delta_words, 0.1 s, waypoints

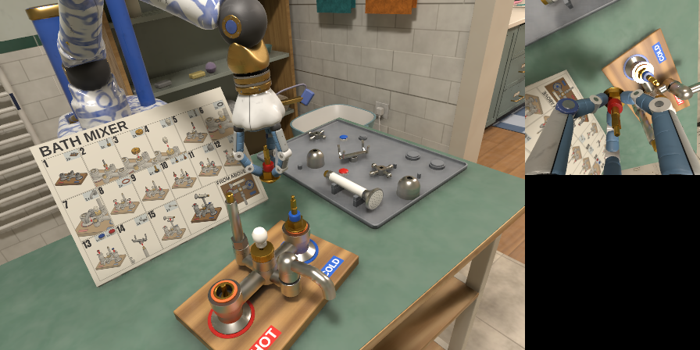R -32 317 545, 3 100 -1, -29 0 -96, 21, tips 0 -16 146, 19 11 146, -15 9 146. Base. Camera 498, -7 52 85, 99 13 0

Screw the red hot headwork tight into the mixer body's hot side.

R left 30 up 40 near 90 cw 2 close 14t500510495i485492493m513493493 B500500500
